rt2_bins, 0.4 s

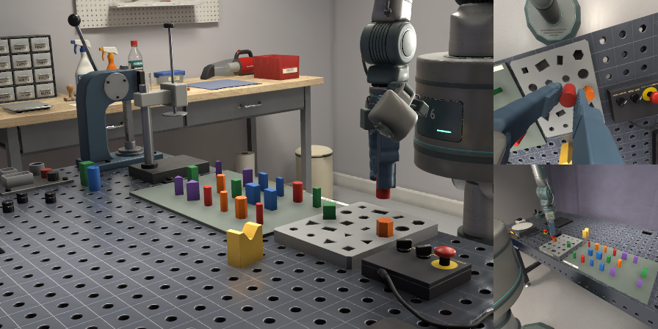R 447 186 113, 2 1 -100, 33 94 2, 24. Base. Camera 1148 1090 425, -41 -88 -24, -90 43 -4

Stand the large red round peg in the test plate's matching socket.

0 117 148 100 128 129 134 255 128 128 128
